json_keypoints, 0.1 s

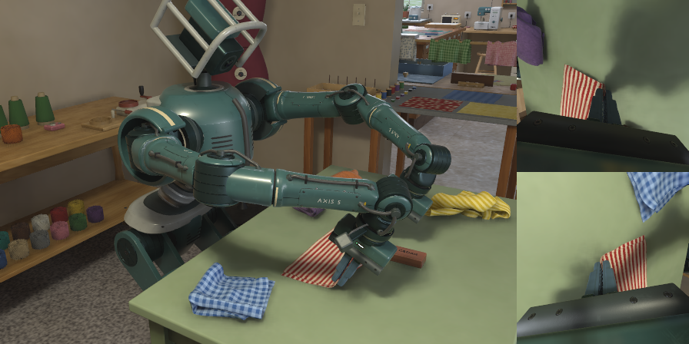R 516 -200 827, -43 2 -90, -90 0 43, 3. L 511 42 827, -44 0 -90, 90 1 -44, 4. Base. Camera 849 -977 1362, -52 78 -35, 83 55 -2
{"right": {"points": [566.8, -202.4, 935.8, 526.2, -200.2, 822.3, 505.2, -200.3, 832.1]}, "left": {"points": [563.7, 42.5, 935.0, 521.1, 42.5, 822.2, 499.9, 42.3, 832.7]}, "base": [0.0, 0.0, 0.000]}

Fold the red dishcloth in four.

{"right": {"points": [569.4, -202.5, 936.2, 539.4, -200.1, 817.7, 497.1, -200.3, 837.7]}, "left": {"points": [566.3, 42.6, 936.0, 533.6, 42.6, 818.2, 492.5, 42.3, 838.6]}, "base": [0.0, -0.2, 0.000]}
